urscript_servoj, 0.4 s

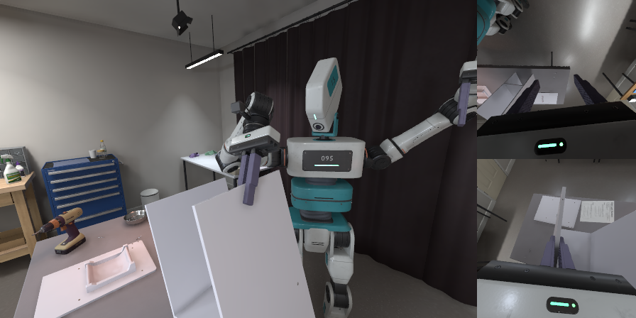R joints 96 35 -52 77 -122 105 65, 639 -284 515, 58 -8 -81, -50 -82 -27, 9. L joints 159 48 -113 71 126 -113 -2, 405 338 662, 30 -17 -94, 49 87 0, 90. Torso joints 403. Base. Camera 1053 -215 703, -96 -19 -22, -19 98 -3
servoj([1.6800, 0.6025, -0.9162, 1.3439, -2.1338, 1.8306, 1.1398]) # right
rq_move(237) # right
servoj([2.7831, 0.8433, -1.9659, 1.2305, 2.1972, -1.9789, -0.0276]) # left
rq_move(76) # left
set_torso([0.403])
set_base([0.000, 0.000, 0.0000])

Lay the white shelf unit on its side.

servoj([1.7411, 0.3271, -1.0737, 1.0190, -2.2401, 1.8175, 1.0703]) # right
rq_move(254) # right
servoj([2.7797, 0.8339, -1.9653, 1.2233, 2.1997, -1.9784, -0.0270]) # left
set_base([0.000, 0.000, 0.0001])
